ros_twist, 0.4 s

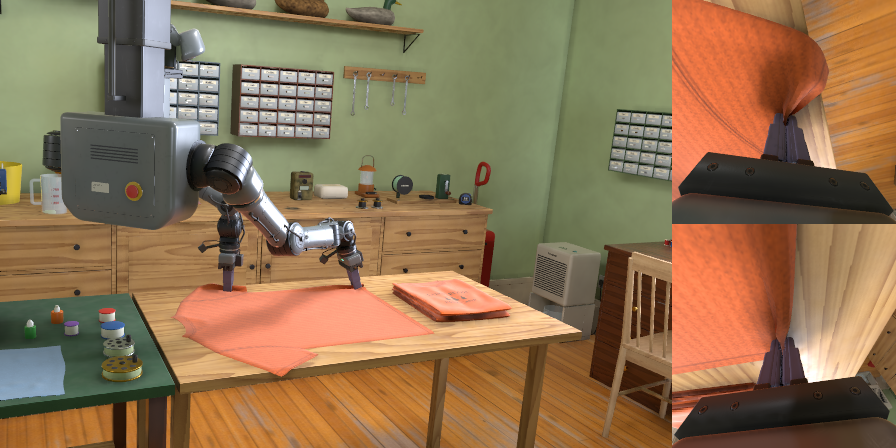R 686 -451 18, 23 -25 -94, 75 66 1, 7. L 456 -68 14, 0 -1 -100, 98 20 0, 6. Base. Camera -1517 -968 692, 94 26 -20, 28 -96 7

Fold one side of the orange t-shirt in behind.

right_twist: {linear: {x: -0.004, y: -0.005, z: 0.000}, angular: {x: -0.01, y: 0.00, z: 0.00}}
right_gripper: {position: 0.008}
left_twist: {linear: {x: -0.005, y: -0.002, z: 0.000}, angular: {x: 0.00, y: 0.00, z: 0.00}}
left_gripper: {position: 0.007}
cmd_vel: {linear: {x: 0.000, y: 0.000}, angular: {z: 0.000}}
